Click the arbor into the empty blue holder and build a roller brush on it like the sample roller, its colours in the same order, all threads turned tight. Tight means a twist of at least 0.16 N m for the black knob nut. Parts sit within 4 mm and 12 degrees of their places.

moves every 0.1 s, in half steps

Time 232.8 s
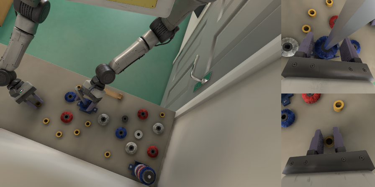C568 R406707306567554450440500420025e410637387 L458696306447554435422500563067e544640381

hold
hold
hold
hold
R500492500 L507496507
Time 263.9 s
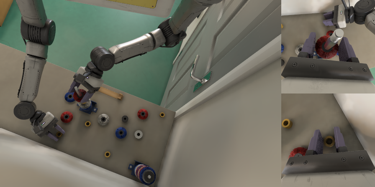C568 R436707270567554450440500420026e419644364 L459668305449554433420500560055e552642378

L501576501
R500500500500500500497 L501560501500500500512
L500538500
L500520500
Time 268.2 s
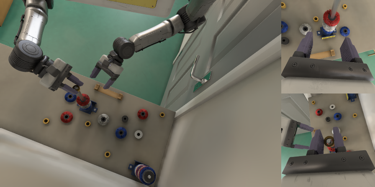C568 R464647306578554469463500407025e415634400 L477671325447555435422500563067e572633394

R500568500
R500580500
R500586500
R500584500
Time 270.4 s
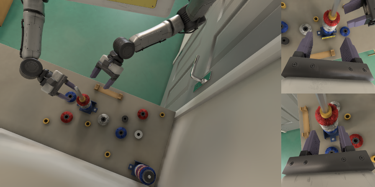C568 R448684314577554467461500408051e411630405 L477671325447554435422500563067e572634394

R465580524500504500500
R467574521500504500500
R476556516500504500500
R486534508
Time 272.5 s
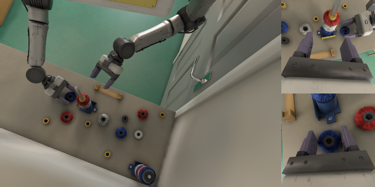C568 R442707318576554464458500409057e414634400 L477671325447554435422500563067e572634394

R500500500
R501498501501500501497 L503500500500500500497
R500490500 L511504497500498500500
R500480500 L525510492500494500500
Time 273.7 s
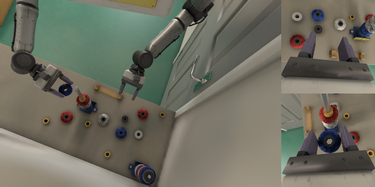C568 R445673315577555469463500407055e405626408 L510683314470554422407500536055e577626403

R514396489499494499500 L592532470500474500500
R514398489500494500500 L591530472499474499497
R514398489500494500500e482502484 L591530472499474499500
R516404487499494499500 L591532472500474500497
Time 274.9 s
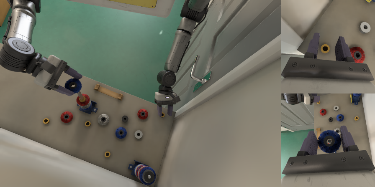C568 R463639306580555477472500404055e404633393 L557699299507554416400500491040e574628402

hold
L500500500500500500497
hold
hold
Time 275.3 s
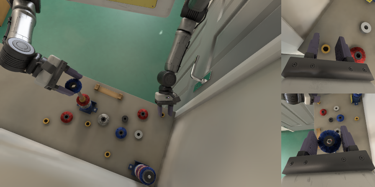C568 R463639306580555477473500404055e404633393 L557699299508554416400500491037e574628402

R501502501 L500504500
R501504501 L499512501
R504510501 L497522500
R503516500 L497528500500500500497
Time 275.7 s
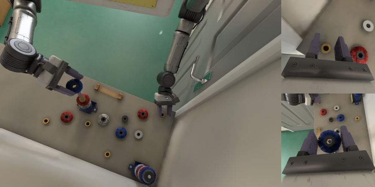C568 R464641306580555477473500404055e404633393 L557702299508554416400500491034e572629402

R503522500 L500528500
R501530501 L501524501500500500497
R501540501 L501518501
R500550500 L499510501500500500497
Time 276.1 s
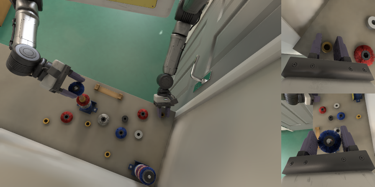C568 R464648306581555477473500404055e406633395 L557707299507554416400500491028e568631400

R500562500
R500574500500502500500 L499500499500500500497
R500582500
R500580500 L500500500500500500497
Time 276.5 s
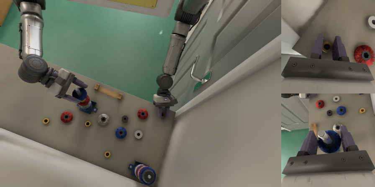C568 R464661307580555477472500404055e408633397 L557707299507554416400500491025e568631400

R500568500e517506497
R499552499500500500511e514506497
R500534500
R500516500
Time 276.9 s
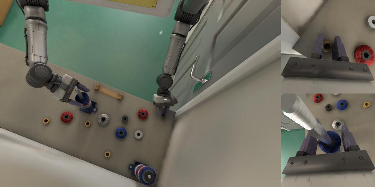C568 R464673306581554477472500404059e410634396 L557707299507554416400500491024e568631400

R500506500
hold
hold
hold
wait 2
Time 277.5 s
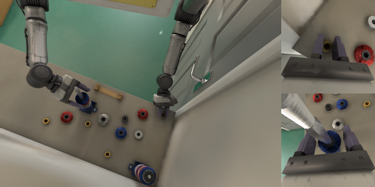C568 R464674306581554477472500404066e410634396 L557707299507554416400500491024e568631400

R489496503 L500492500
R477494506 L497480500
R458490511 L484464501
R442490516 L469450503
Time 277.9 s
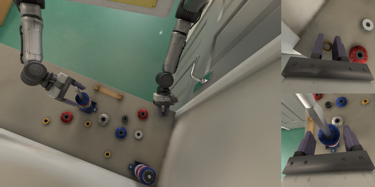C568 R458672308581554477472500404066e407633397 L555702299507554416400500491024e569630402

R426496520500502500500 L446440503
R419508518500504500500 L428436504
R415524511500508500500 L417436504
R418540500500508500500 L414436504
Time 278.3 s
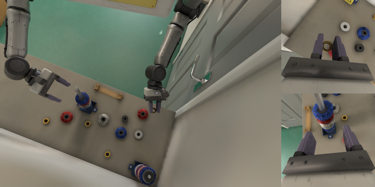C568 R443674311580554474469500405066e399627402 L542690300507554416400500491024e567628406

R436554484500508500500 L414436504500504500500
R460564466500508500500 L414436504500510500500
R492568449499508501500 L415436503500516500500
R516568439499508501500 L415436503499524499500
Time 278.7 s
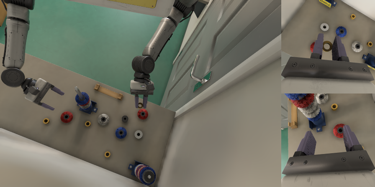C568 R434689303578554469463500407066e400631395 L521675301501555416400500499024e562627407

R531562438500508500500 L414436504500528500500
R535552442501508501500 L412438506500528500500
R531536458501506501500 L411438504499528501500
R518522473 L409438506499530501500
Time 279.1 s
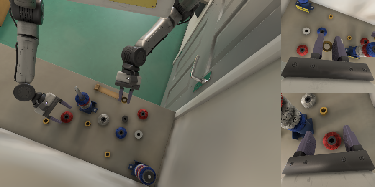C568 R441698293577554465459500409066e407638383 L503661303484554418402500520024e563629404

R508510489500502500500 L411436504500530500500
L412436506500528500500
L412436506500528500500
L411438507501530501500
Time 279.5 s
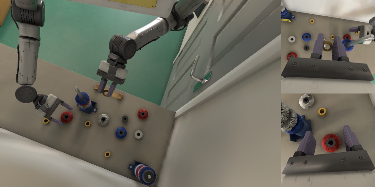C568 R442699292576554465458500409066e408639382 L486649304469555422407501537024e559634396

R500500500 L411442504500530503500
L414452504499528501500
L418470506500528500500
L425486507500526500500
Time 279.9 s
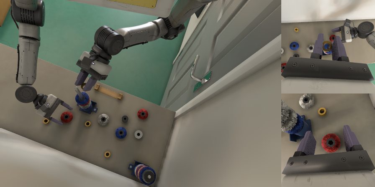C568 R442699292576554465458500409066e408639382 L466639306452555431418500558024e551639386

L445498504500520500500
L466502503500512500500
L484502501501506501500
hold
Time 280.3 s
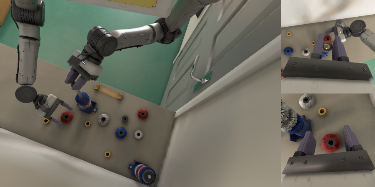C568 R442699292576554465458500409066e408639382 L459639306446554436423500564024e547641380

hold
hold
hold
R500506500 L500504500
R500512500 L499506501
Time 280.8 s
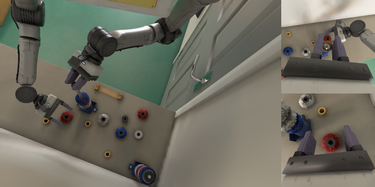C568 R442700292576554465458500409066e408639381 L460640306446554436423500564024e548641380

R501520499 L499512501
R501528499499500501497 L497518500
R500528500 L499528499
R500524500 L500538500
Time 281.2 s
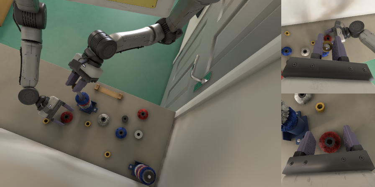C568 R442705292576554465458499409066e410640379 L459643306446554436423500564024e548641380

R500518500 L499552501
R500510500 L500564500
R500504500500500500497 L500578500
L500584500
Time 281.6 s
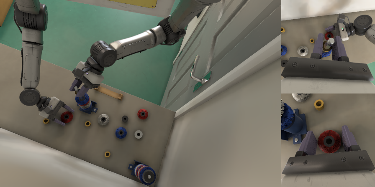C568 R442707292576554465458499409060e411640378 L459657306446554436423500564024e552641380

R500500500500500500497 L500578500
L501564501499500499514
R499500499500500500497 L501540501
L499520501500500500500
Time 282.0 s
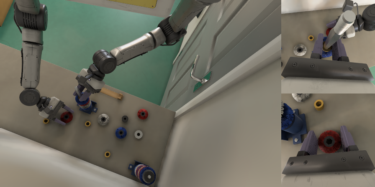C568 R442707292576554465458499409055e411640378 L459671306446554435423501564027e552641381

R499500501500500500497
hold
R500500500
hold
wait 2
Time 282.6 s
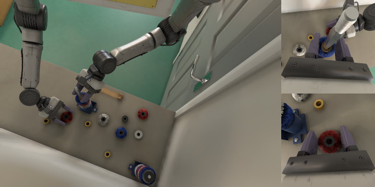C568 R442707292576554465458499409055e411640378 L459671306446554435423500564038e552641381

R500492500 L507498507
R501482501 L516494516
R503464506 L528490531
R503444511 L542488540500498500500
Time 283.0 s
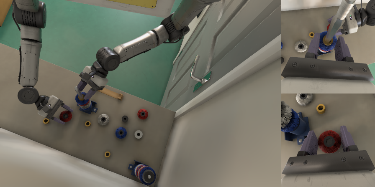C568 R442703292576554465458499409055e410639380 L462670309446554435423500564038e555640384

R506426520500502500500e489484548 L557496528500492500500
R508416525 L566508507500486500500
R511410528 L569526476500482500500
R511406528501500499500 L565538452500480500500
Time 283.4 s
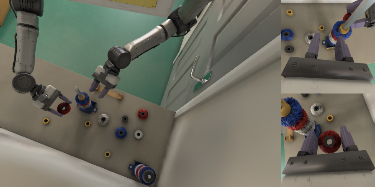C568 R444684298575555464457499410055e406635391 L477672310453554430417500556038e563636391

R511404531501502499500 L557546432500478500500e486504494
R511406531 L549548425500476500500e473508487
R513408533 L542548424500476500500
R511408531 L538546419499478499500
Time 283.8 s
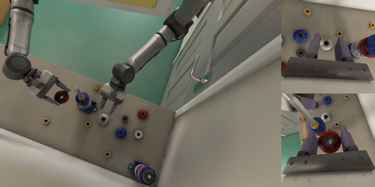C568 R446664304575555463456500410055e403629401 L487682294465554423409500541038e559638388

R511406531 L531544415500480500500
R511406531500502500500e496478533 L524544414500486500500
R516412527 L518540411500492500500
R521422521 L514536409
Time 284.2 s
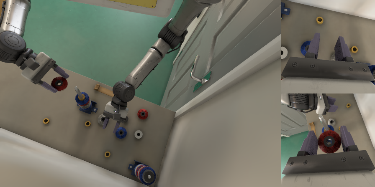C568 R448647310574555462455500411055e401625408 L492691278472554421406500533038e553642376

R533444507 L504534408
R542466492499502499500 L497530407
R554486477 L491524409
R555500473 L490520417
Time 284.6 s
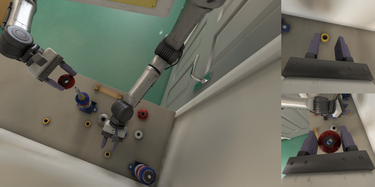C568 R458639308574555461454499411055e405628405 L491698256473554420405500533038e550645357

R541504479 L489514441
R525502489 L492508463
R511502497 L496506487
R504500499
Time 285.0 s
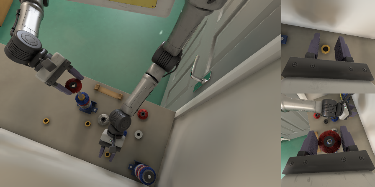C568 R463639306574555462454500411055e410632401 L490699249472554420406500533038e546645348

hold
R500500500
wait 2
R501502501 L500506500
R501506501 L500512500
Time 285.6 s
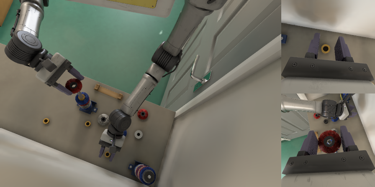C568 R463639306575554462454500411055e410632401 L490700249472554421406500533038e546645348

R503512500 L499520501
R503518500 L499528501500498500497
R503524500 L501530501
R500534500 L501524501
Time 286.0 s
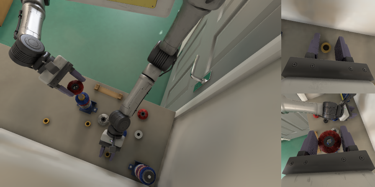C568 R464644306575554462455500411055e411632402 L490706249473554420405500532038e542645348

R500546500 L501516501501500499500
R500558500 L500510500501500499497
R500570500 L499504499500500500500
R500580500 L499502499500500500497
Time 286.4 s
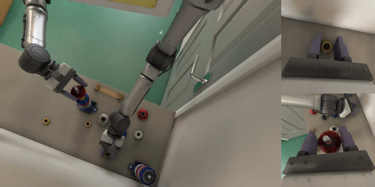C568 R464657306575554462454500411055e412631403 L490707249473554421405500532029e540644348

R500574500
R500560500500502500512 L500500500500500500497
R500536500
R500518500501500501500 L503500500500500500497
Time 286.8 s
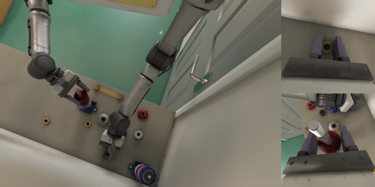C568 R464668306574554461454500411056e413632403 L490707249473554421405500532026e540644348

hold
L500500500
hold
hold
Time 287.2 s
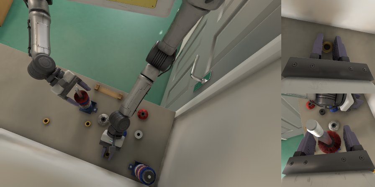C568 R464668306574555462454500411067e413632403 L490707249473554421405500532025e540644348

hold
hold
R493498504 L501490499
R483496508 L500478500
R469492514 L496460510
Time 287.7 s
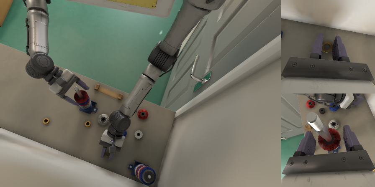C568 R462668307574555462454500411067e412631404 L490704249473555421405500532025e542645348

R458492520 L486444523500504500500
R446504523 L477430540500506500500
R443522520 L472422551500508500500
R443544511e479488504 L467420558500508500500
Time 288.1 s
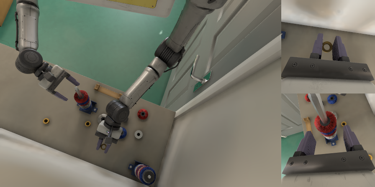C568 R451670311574555462454500411067e405626407 L485689258470555422407500536025e550645354

R446560506 L467418558500508500500
R449564503 L469418559500508500500
R455558503500500500500 L467420561499508501500
R467542501 L466420559499508501500
